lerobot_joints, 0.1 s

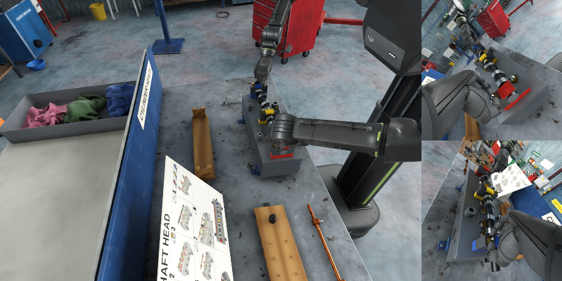R joints 94 61 -123 117 78 -26 0, 446 -175 177, 0 1 -100, 54 84 1, 3, tips 9 28 90, 16 49 92, 5 38 53, -9 36 47, -18 35 43. L joints 78 50 -98 88 119 -54 -71, 503 179 177, 1 0 -100, 5 100 0, 3, tips 19 -28 91, 15 -50 92, 5 -38 53, -9 -36 47, -18 -35 43. Torso joints 853. Base. Camera 710 674 773, 0 -68 -73, -99 9 -9
{"right_j1.pos": 94.2, "right_j2.pos": 61.2, "right_j3.pos": -122.5, "right_j4.pos": 116.7, "right_j5.pos": 78.2, "right_j6.pos": -26.0, "right_j7.pos": 0.1, "right_grip.pos": 4, "right_thumb_x.pos": 9.3, "right_thumb_y.pos": 27.8, "right_thumb_z.pos": 90.5, "right_index_x.pos": 15.7, "right_index_y.pos": 48.7, "right_index_z.pos": 92.1, "right_middle_x.pos": 5.4, "right_middle_y.pos": 38.0, "right_middle_z.pos": 52.8, "right_ring_x.pos": -8.7, "right_ring_y.pos": 36.2, "right_ring_z.pos": 47.2, "right_little_x.pos": -18.3, "right_little_y.pos": 34.7, "right_little_z.pos": 42.5, "left_j1.pos": 78.3, "left_j2.pos": 50.5, "left_j3.pos": -98.0, "left_j4.pos": 88.0, "left_j5.pos": 119.2, "left_j6.pos": -54.3, "left_j7.pos": -70.6, "left_grip.pos": 3, "left_thumb_x.pos": 19.1, "left_thumb_y.pos": -28.4, "left_thumb_z.pos": 90.7, "left_index_x.pos": 15.0, "left_index_y.pos": -49.5, "left_index_z.pos": 92.5, "left_middle_x.pos": 5.3, "left_middle_y.pos": -37.6, "left_middle_z.pos": 52.7, "left_ring_x.pos": -8.5, "left_ring_y.pos": -35.8, "left_ring_z.pos": 46.9, "left_little_x.pos": -18.1, "left_little_y.pos": -34.8, "left_little_z.pos": 42.7, "t1.pos": 852.6, "forward.pos": 0.0, "left.pos": 0.0, "turn_left.pos": 0.0}

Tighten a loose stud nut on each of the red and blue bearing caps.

{"right_j1.pos": 94.2, "right_j2.pos": 61.2, "right_j3.pos": -122.6, "right_j4.pos": 116.6, "right_j5.pos": 78.2, "right_j6.pos": -26.2, "right_j7.pos": -0.4, "right_grip.pos": 0, "right_thumb_x.pos": 16.3, "right_thumb_y.pos": 41.8, "right_thumb_z.pos": 82.5, "right_index_x.pos": 17.7, "right_index_y.pos": 36.2, "right_index_z.pos": 84.1, "right_middle_x.pos": 5.4, "right_middle_y.pos": 37.6, "right_middle_z.pos": 52.8, "right_ring_x.pos": -8.8, "right_ring_y.pos": 36.4, "right_ring_z.pos": 47.1, "right_little_x.pos": -17.8, "right_little_y.pos": 34.3, "right_little_z.pos": 42.8, "left_j1.pos": 78.2, "left_j2.pos": 50.6, "left_j3.pos": -98.1, "left_j4.pos": 88.3, "left_j5.pos": 119.1, "left_j6.pos": -54.1, "left_j7.pos": -70.4, "left_grip.pos": 0, "left_thumb_x.pos": 16.1, "left_thumb_y.pos": -40.4, "left_thumb_z.pos": 82.7, "left_index_x.pos": 18.0, "left_index_y.pos": -35.5, "left_index_z.pos": 82.5, "left_middle_x.pos": 5.3, "left_middle_y.pos": -37.1, "left_middle_z.pos": 53.1, "left_ring_x.pos": -8.8, "left_ring_y.pos": -35.2, "left_ring_z.pos": 47.5, "left_little_x.pos": -17.7, "left_little_y.pos": -34.8, "left_little_z.pos": 42.7, "t1.pos": 852.6, "forward.pos": 0.1, "left.pos": 0.1, "turn_left.pos": 0.0}
